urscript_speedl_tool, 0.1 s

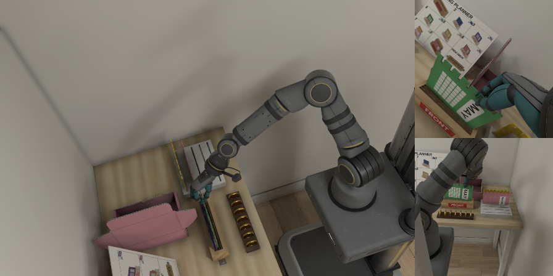R -160 1235 620, -3 97 -22, -93 -11 -35, 0, tips 13 34 105, 18 46 106, 4 45 105. Base. Camera 2195, -10 82 57, 99 12 0

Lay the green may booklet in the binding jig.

speedl(in_tool([0.001, 0.000, 0.037, 0.02, -0.08, 0.00]), a=5)
rq_move(255)
set_thumb([0.000, 0.000, 0.000])
set_index([0.000, 0.000, 0.000])
set_middle([0.000, 0.000, 0.000])
set_base([0.000, 0.000, 0.00])
